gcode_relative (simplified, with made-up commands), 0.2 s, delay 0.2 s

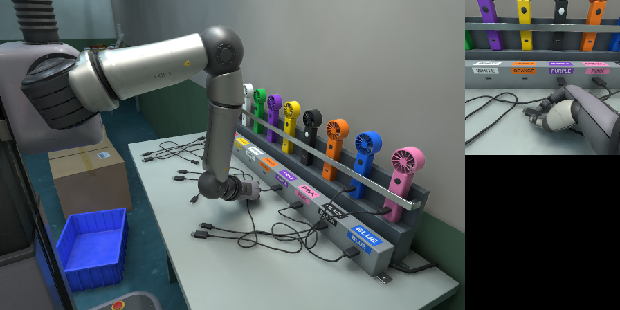R 471 -125 811, 32 66 -68, 90 -44 0, 2, tips 14 28 105, 13 48 106, 6 37 57, -9 34 51. Base. Camera 80 -724 1269, 45 78 -43, 87 -49 1

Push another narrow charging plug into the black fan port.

G91 G1 X1.9 Y-4.5 Z40.7 A-0.4 B0.0 C-10.2 S0.0
M100 (thumb) -0.3 -1.2 0.1
M100 (index) -0.7 1.5 0.5
M100 (middle) 0.0 0.1 -0.9
